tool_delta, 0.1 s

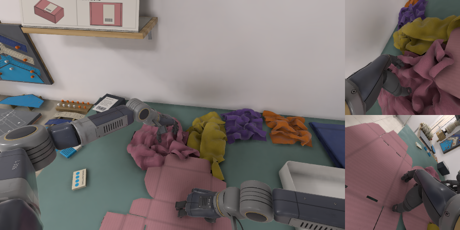R 74 604 187, 1 99 11, -97 -2 22, 83, tips 14 -2 124, 24 96 126, 6 96 125, -10 40 66, -21 39 59. L -24 585 509, 0 100 0, -75 0 -66, 69, tips 15 -5 124, 23 -88 125, 6 -89 125, -10 -40 66, -22 -39 59. Base. Head 8 42. Camera 1420, 0 67 74, 100 0 0

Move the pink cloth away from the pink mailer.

R500499505502500499501t500500501i501501500m501500501r500500500l500500500 L500500513500500500500t500500500i500500500m500501500r500500500l500500500 B500500500 E500500
